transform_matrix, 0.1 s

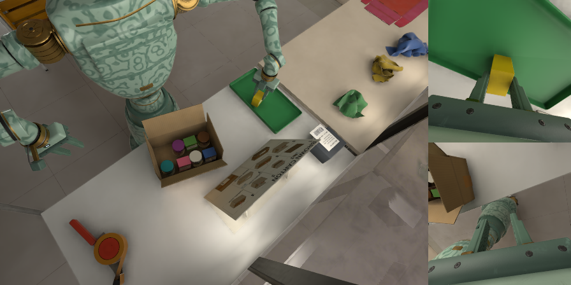R 358 -317 1042, 1 26 -97, -1 -97 -26, 40. L 377 470 825, 7 -13 -99, 91 42 1, 37. Base. Camera 811 -87 1765, -32 23 -92, 50 86 5
right matrix: 1.000 -0.011 0.005 0.358 -0.012 -0.965 0.260 -0.317 0.003 -0.260 -0.966 1.042; gripper: 0.040
left matrix: -0.413 0.908 0.067 0.377 0.899 0.418 -0.130 0.470 -0.146 0.007 -0.989 0.825; gripper: 0.037
base: 0.000 0.000 0.000

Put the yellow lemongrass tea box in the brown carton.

right matrix: 1.000 -0.011 0.005 0.358 -0.012 -0.965 0.260 -0.317 0.002 -0.260 -0.966 1.042
left matrix: -0.413 0.908 0.068 0.377 0.899 0.418 -0.129 0.470 -0.146 0.008 -0.989 0.829; gripper: 0.036
